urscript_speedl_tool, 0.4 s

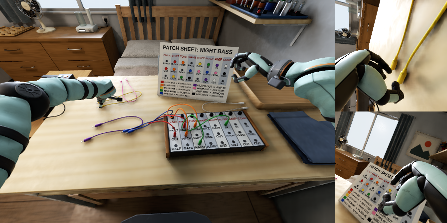R 217 222 383, -54 73 42, -9 -55 83, 13, tips 14 22 91, 14 57 91, 5 37 62. L -379 497 497, -44 87 -20, 41 0 -91, 12, tips 15 -22 90, 14 -57 92, 5 -36 62. Base. Head -3 38. Camera 1319, 1 74 67, 100 -1 0

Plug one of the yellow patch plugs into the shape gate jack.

speedl(in_tool([0.000, 0.000, 0.000, 0.00, 0.00, 0.00]), a=5) # right
rq_move(214) # right
set_thumb([0.000, 0.000, 0.000]) # right
set_index([0.000, 0.000, 0.000]) # right
set_middle([0.000, 0.000, 0.000]) # right
speedl(in_tool([0.024, 0.000, 0.038, -0.02, -0.01, -0.02]), a=5) # left
rq_move(217) # left
set_thumb([0.000, 0.000, 0.000]) # left
set_index([0.000, 0.000, 0.000]) # left
set_middle([0.000, 0.000, 0.000]) # left
set_base([0.000, 0.000, 0.000])
set_head([0.00, 0.00])
